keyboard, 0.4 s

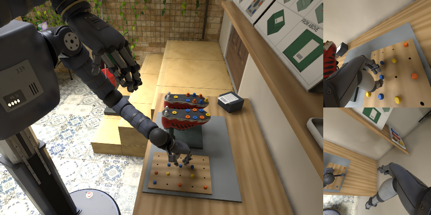R -105 231 414, 0 100 0, 89 0 -45, 96, tips 15 -12 123, 21 106 124, 4 106 125, -13 107 122, -28 104 102. L 92 794 604, 0 100 0, -94 0 -35, 22, tips 15 -28 124, 24 -66 125, 7 -65 125, -10 -40 66, -22 -39 60. Base. Camera 843, 0 61 79, 100 0 0

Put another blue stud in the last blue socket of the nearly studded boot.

L> f11 s1 x11 thumb 0 -4 0 index 0 5 0 middle 0 6 0
